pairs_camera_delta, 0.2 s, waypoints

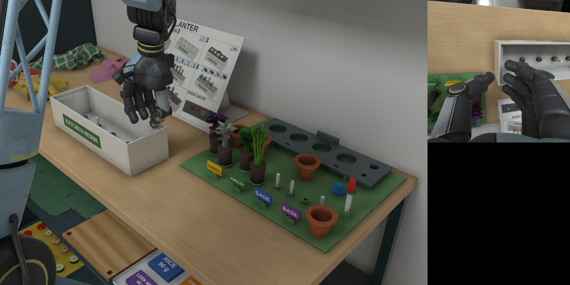R -160 -67 1089, -11 78 61, -67 -51 53, 18, tips 0 -22 176, 30 20 178, 0 20 178, -30 20 178. Base. Camera 662, 0 -86 -51

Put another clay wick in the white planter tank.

position x=+44 y=+19 z=-33 rotation rx=+0.0 ry=+0.6 rz=+0.9 grip=-1 thumb thumb_x=+0 thumb_y=+0 thumb_z=+0 index index_x=+0 index_y=+0 index_z=+0 middle middle_x=+0 middle_y=+0 middle_z=+0 ring ring_x=+0 ring_y=+0 ring_z=+0 | base forward=+0 left=+0 turn_left=+0.0
